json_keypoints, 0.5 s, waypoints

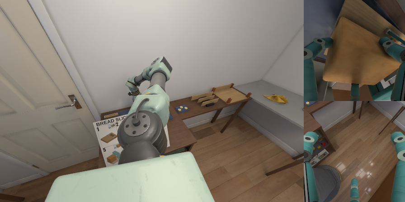R 434 -61 409, 48 56 -67, 54 -80 -28, 142, tips 0 -82 147, 71 41 147, -71 41 147. L 62 730 109, 22 2 -98, 25 97 8, 96, tips 0 60 147, 48 -25 147, -48 -25 147. Base. Head 80 40. Camera 39 87 709, 13 75 -65, 98 -17 0
{"right": {"points": [375.8, -128.4, 489.8, 390.4, 3.8, 432.4, 477.2, -125.1, 386.5], "thumb": [0.0, -81.8, 146.7], "index": [70.7, 40.8, 146.7], "middle": [-70.7, 40.8, 146.7]}, "left": {"points": [35.6, 726.8, 225.8, 76.2, 785.5, 113.3, 47.6, 673.7, 104.2], "thumb": [0.0, 59.8, 146.7], "index": [47.7, -24.9, 147.0], "middle": [-48.0, -25.0, 147.0]}, "base": [0.0, 0.0, 0.000], "head": [1.395, 0.701]}

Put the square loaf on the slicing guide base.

{"right": {"points": [375.8, -129.0, 489.6, 390.4, 3.2, 432.4, 477.3, -125.6, 386.4]}, "left": {"points": [56.2, 732.2, 218.4, 96.9, 790.6, 106.0, 68.5, 679.6, 96.8], "thumb": [0.0, 60.9, 146.7], "index": [48.7, -24.9, 147.0], "middle": [-49.1, -25.0, 146.9]}}
